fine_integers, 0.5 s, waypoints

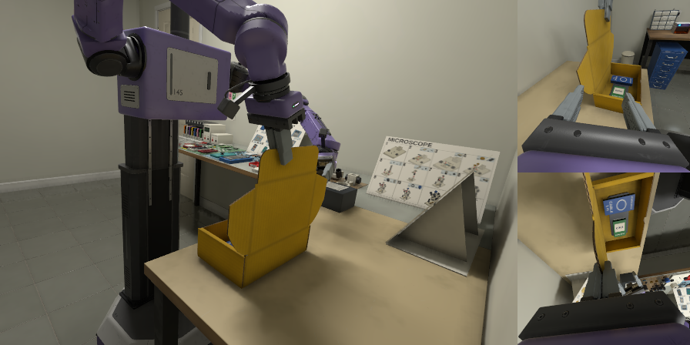R 583 -141 1013, 3 42 -91, -100 9 0, 6. L 534 102 917, 23 -93 -30, -96 -16 -22, 70. Base. Camera 857 -580 1106, -58 78 -25, 78 62 9
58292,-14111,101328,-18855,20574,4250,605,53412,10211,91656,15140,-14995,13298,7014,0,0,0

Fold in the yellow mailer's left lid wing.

58211,-14126,101317,-18680,20646,4188,0,61387,11394,92656,16178,-10841,14015,7014,14,0,8
